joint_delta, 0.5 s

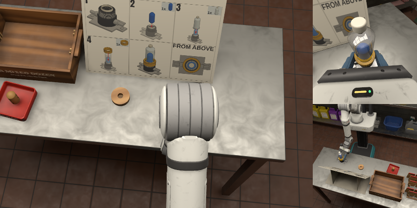R joints -1 47 131 21 -50 -1, 593 -51 52, 74 -26 -62, -33 -94 0, 58. Torso joints 606. Camera 139 58 1192, 37 0 -93, 2 -100 0

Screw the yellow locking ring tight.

R410515420901525413491
